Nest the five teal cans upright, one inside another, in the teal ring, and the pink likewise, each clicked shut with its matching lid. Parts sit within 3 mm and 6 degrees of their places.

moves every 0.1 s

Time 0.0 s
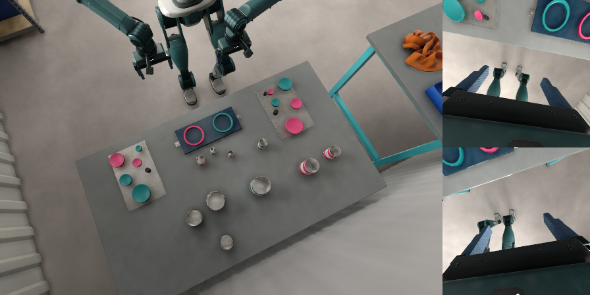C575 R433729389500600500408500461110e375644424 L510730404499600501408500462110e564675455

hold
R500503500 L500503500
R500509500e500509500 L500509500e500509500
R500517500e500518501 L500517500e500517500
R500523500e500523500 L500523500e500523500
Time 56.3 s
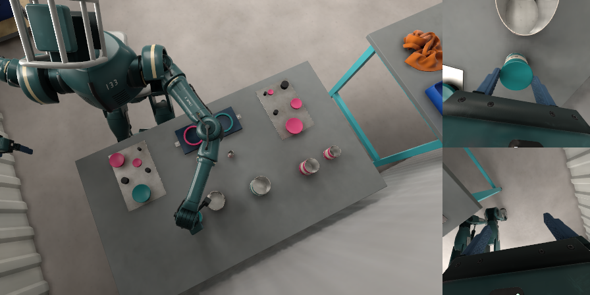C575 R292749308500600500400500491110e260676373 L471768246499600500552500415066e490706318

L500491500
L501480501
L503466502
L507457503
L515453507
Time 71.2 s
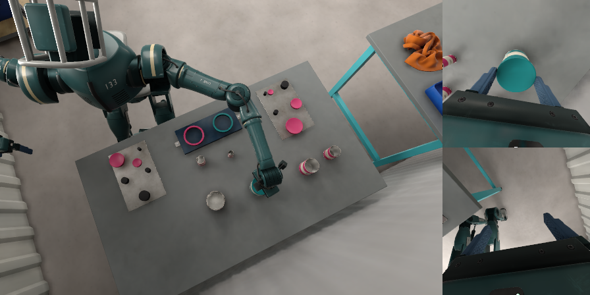C575 R292749308500600500400500491110e260676373 L541765279501600499550499413079e514707349

L501508501501500501500
L500500500500500500500
L499491501
L498482503
L495476511
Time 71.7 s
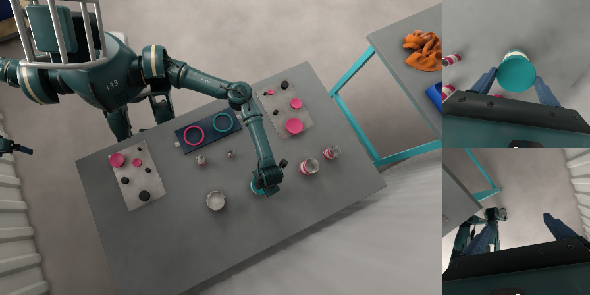C575 R292749308500600500400500491110e260676373 L540760280501600499550499413079e515706351

L491475521
L487477533
L483481543
L480487547
L480492548501501501500
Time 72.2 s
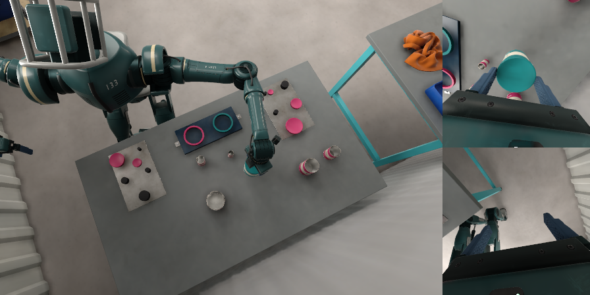C575 R292749308500600500400500491110e260676373 L531749301502600499550498413079e520707372

L480495549
L480497549
L479500549
L479501549501500501500e492519541
L480503549e489518541
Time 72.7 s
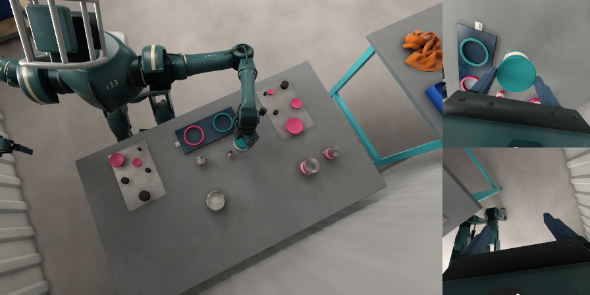C575 R292749308500600500400500491110e260676373 L520749328501600499549498413079e519716397

L480505548e485511545
L481507546e482500547
L482509543e479492546
L487510532e482490535
L492509520e486489525
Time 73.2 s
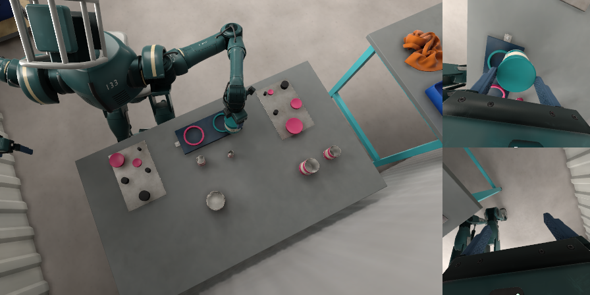C575 R292749308500600500400500491110e260676373 L512753349501600500549499413079e509716421

L496506510
hold
L500501500
hold
L499500500
L493500503e497494505
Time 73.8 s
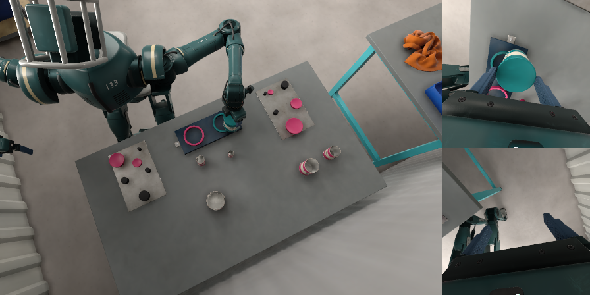C575 R292749308500600500400500491110e260676373 L511754350501600500549500413079e507715424

L485501506e495489508
L480502509
L479503509
L485504506
L491507503
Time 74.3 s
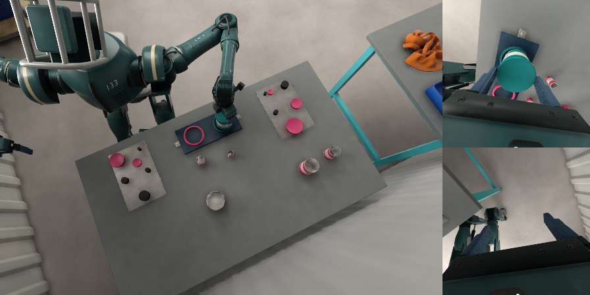C575 R292749308500600500400500491110e260676373 L502756354501600500549499413079e504712429

L496508502
L499509501
L500509500
L500509500
hold
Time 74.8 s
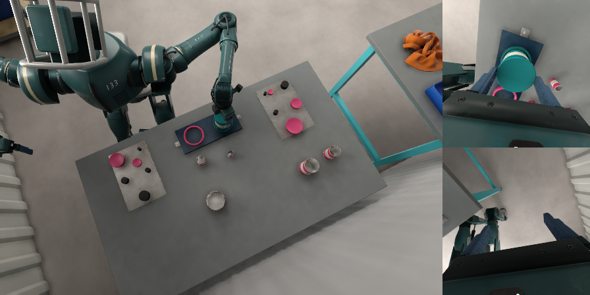C575 R292749308500600500400500491110e260676373 L501760355501600500549500413079e503711430

hold
hold
L500501500
L500502500500500500514
hold
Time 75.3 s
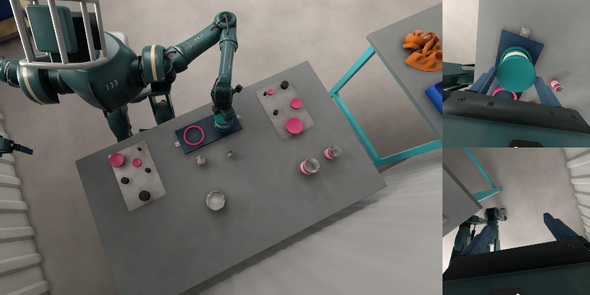C575 R292749308500600500400500491110e260676373 L501761355501600500549499413082e503711430

hold
hold
hold
hold
L502493501
L506486504
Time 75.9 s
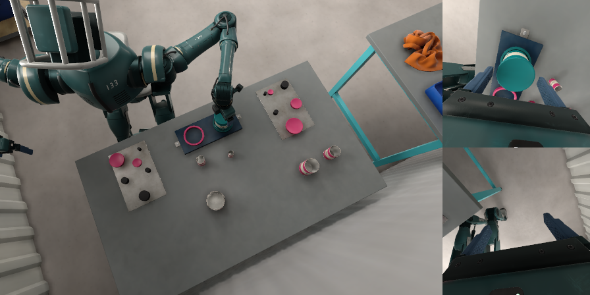C575 R292749308500600500400500491110e260676373 L501759355501600500549500413093e503711430

L513486509e494504506
L522491515500500500460
L531498521500500500460
L537504526500500500460
L539508528500501500462e485503513
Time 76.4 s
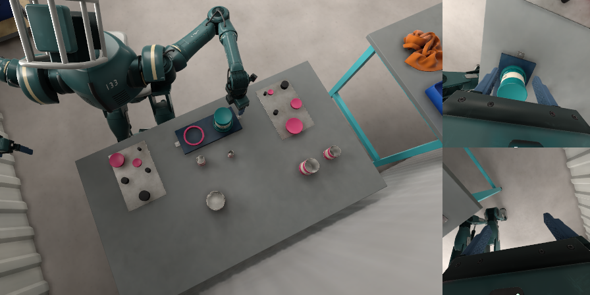C575 R292749308500600500400500491110e260676373 L515757364500600499549499413071e496712437

L540511528e489505509
L540513527e493503505
L539514527e494502505
L539515527501500499500e498503501
L539517527
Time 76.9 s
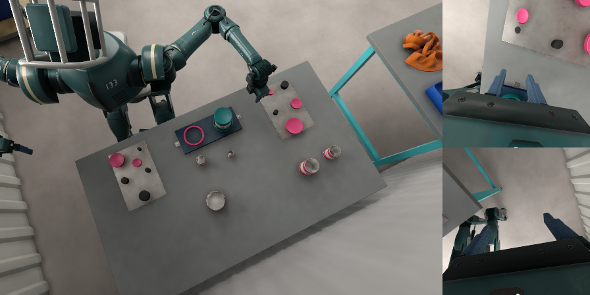C575 R292749308500600500400500491110e260675373 L539765381500600500548500413042e492714440

L538518526
L537519525
L536520524e508506493
L532519521500500500500e510508491
L524517515e507506493
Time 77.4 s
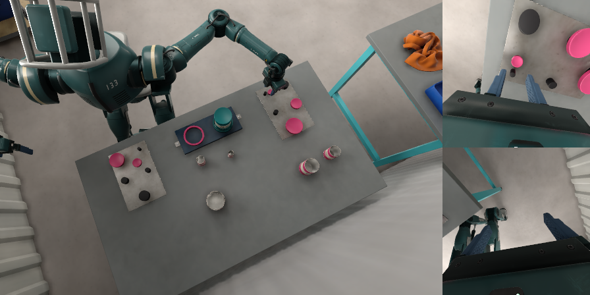C575 R292749308500600500400500491110e260676373 L557775394499600500549500413042e496716437

L514514509e505504495
L507508504
hold
hold
hold
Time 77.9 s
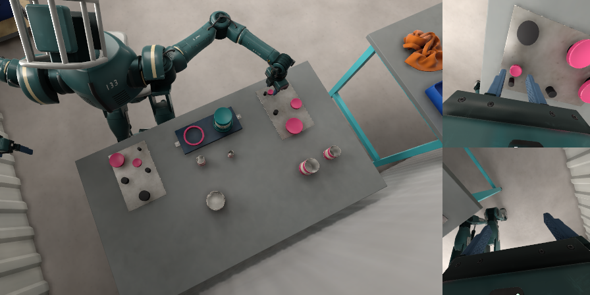C575 R292749308500600500400500491110e260676373 L560778396500600500548500413042e497717436

L500505500
L500510500
L500512500
L500512500
L500510500
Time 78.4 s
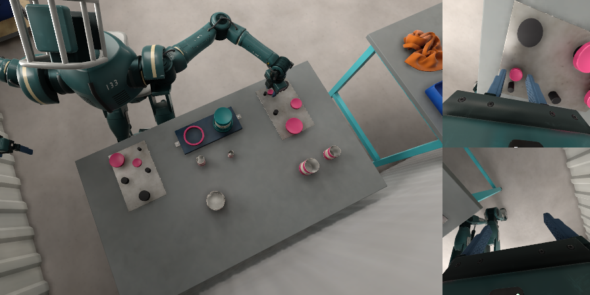C575 R292749308500600500400500491110e260676373 L560784396500600500549500413042e497719436

L500506500
hold
hold
L500500500500500500460
L500500500500500500460
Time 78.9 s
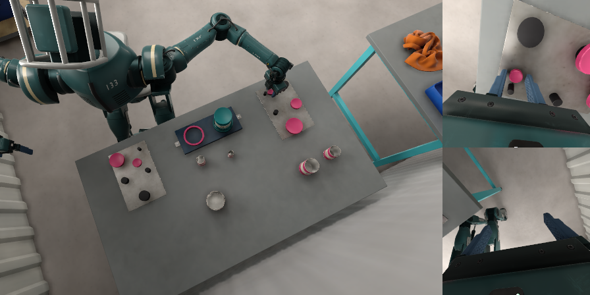C575 R292749308500600500400500491110e260676373 L560785396500600500549500413039e497719435

L500500500500500500461
hold
hold
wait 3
L500491500
L500482499e498497502
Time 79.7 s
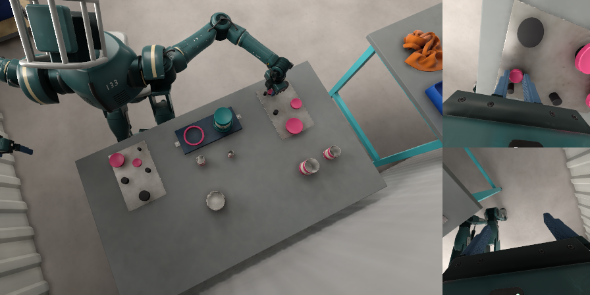C575 R292749308500600500400500491110e260676373 L560783396500600500549500413027e497718436

L497476494e498495502
L492474487e501493500
L485474476e502492499
L479476466e504493497
L475479460e507496493
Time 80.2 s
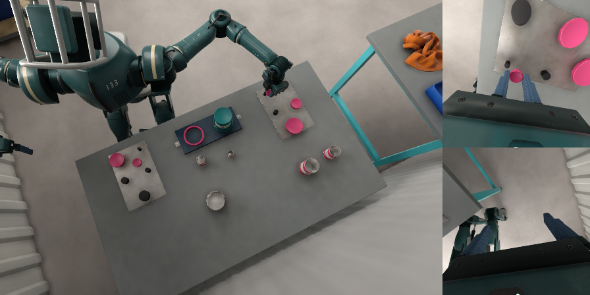C575 R292749308500600500400500491110e260676373 L555771388500600500548500413027e498715436

L474482458e509497491
L474484457e513496486
L472486456e515498483
L472487455e516498481
L472490456500501500500e517499478
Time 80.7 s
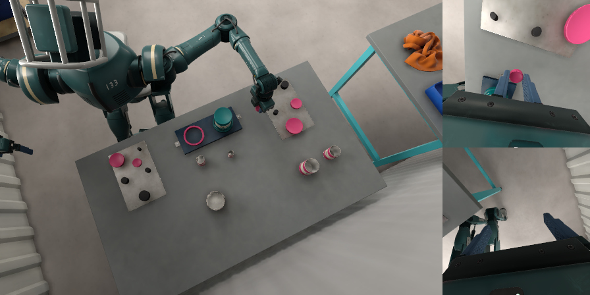C575 R292749308500600500400500491110e260676373 L539761362500600500548500413027e504713428

L473491456
L472493454
L472496455
L472498455
L472501455
